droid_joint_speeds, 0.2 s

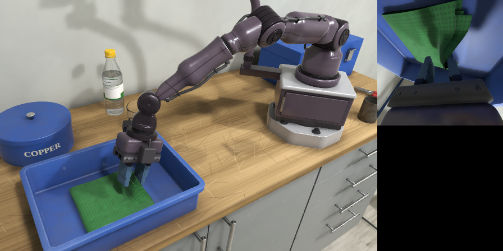R joints 37 74 -23 56 51 40 56, 436 -432 957, 38 -13 -92, -66 66 -36, 30. Camera 948 -217 1472, -82 -14 -55, -21 98 5

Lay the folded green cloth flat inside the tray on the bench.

[0.00, -0.01, 0.03, 0.06, 0.02, -0.05, -0.05, 0.38]
